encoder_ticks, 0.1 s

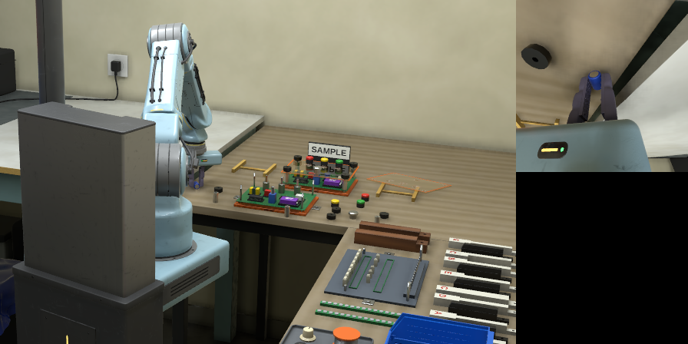R joints -34 53 -11 90 2 44 -43, 568 265 18, 0 0 -100, -75 67 0, 16. Torso joints 576. Base. Camera -1338 -1069 775, 82 48 -30, 52 -85 4
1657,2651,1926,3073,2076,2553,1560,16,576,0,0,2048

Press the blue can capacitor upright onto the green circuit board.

1657,2651,1926,3073,2076,2553,1560,0,576,0,0,2048
